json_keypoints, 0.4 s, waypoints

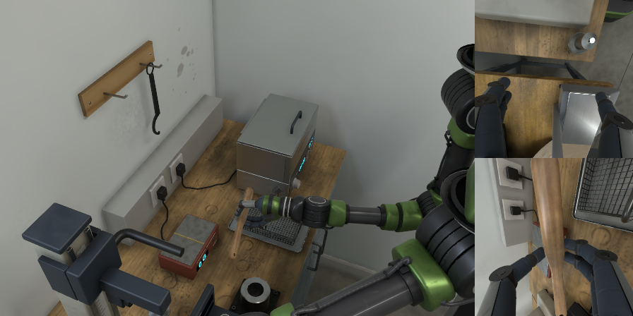R 586 -77 141, 75 5 -66, -64 -19 -75, 23, tips 0 -20 144, 12 21 146, -12 20 146. L 528 683 204, 0 0 -100, -100 0 0, 126, tips 0 75 145, 12 -74 147, -12 -74 147. Camera 249 742 1166, 30 -69 -66, -92 -40 0
{"right": {"points": [496.1, -83.3, 220.1, 600.0, -73.2, 157.2, 572.6, -81.2, 125.2], "thumb": [0.0, -19.7, 144.3], "index": [11.5, 21.0, 146.4], "middle": [-11.5, 19.6, 146.4]}, "left": {"points": [528.7, 682.7, 324.3, 455.3, 682.5, 204.5, 601.4, 682.6, 204.1], "thumb": [0.0, 75.2, 145.4], "index": [11.5, -74.1, 146.5], "middle": [-11.5, -74.1, 146.5]}}

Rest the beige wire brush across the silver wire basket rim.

{"right": {"points": [562.8, -81.4, 234.6, 626.8, -104.1, 134.6, 601.4, -104.0, 122.3], "thumb": [0.0, 5.1, 133.0], "index": [11.5, -0.8, 137.5], "middle": [-11.5, -1.1, 137.7]}, "left": {"points": [528.8, 682.9, 324.0, 455.5, 682.8, 204.1, 601.6, 682.9, 203.9]}}
